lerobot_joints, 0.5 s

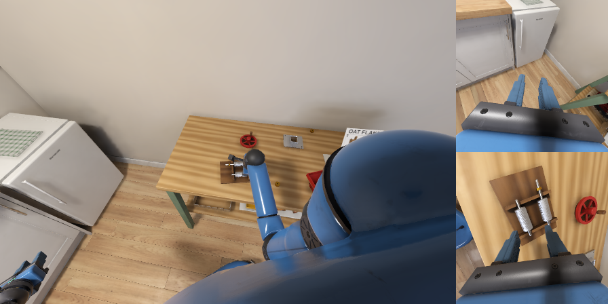R joints 19 -1 110 0 -85 104, 492 -358 108, 38 -13 -91, 76 -53 39, 52. L joints 46 -4 114 30 -63 144, 480 488 185, 80 18 -58, 22 -97 0, 30. Torso joints 803. Base. Camera 97 -37 864, 55 -30 -78, -48 -88 0
{"right_j1.pos": 19.1, "right_j2.pos": -0.5, "right_j3.pos": 109.5, "right_j4.pos": 0.0, "right_j5.pos": -85.2, "right_j6.pos": 104.5, "right_grip.pos": 56, "left_j1.pos": 46.3, "left_j2.pos": -4.4, "left_j3.pos": 113.8, "left_j4.pos": 30.3, "left_j5.pos": -63.2, "left_j6.pos": 144.5, "left_grip.pos": 32, "t1.pos": 803.3, "forward.pos": 0.0, "left.pos": 0.0, "turn_left.pos": 0.0}

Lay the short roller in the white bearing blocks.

{"right_j1.pos": 15.5, "right_j2.pos": 0.8, "right_j3.pos": 103.0, "right_j4.pos": -3.2, "right_j5.pos": -84.2, "right_j6.pos": 99.2, "right_grip.pos": 56, "left_j1.pos": 46.3, "left_j2.pos": -4.3, "left_j3.pos": 113.8, "left_j4.pos": 30.4, "left_j5.pos": -63.2, "left_j6.pos": 144.4, "left_grip.pos": 32, "t1.pos": 803.3, "forward.pos": 0.1, "left.pos": 0.2, "turn_left.pos": 0.0}
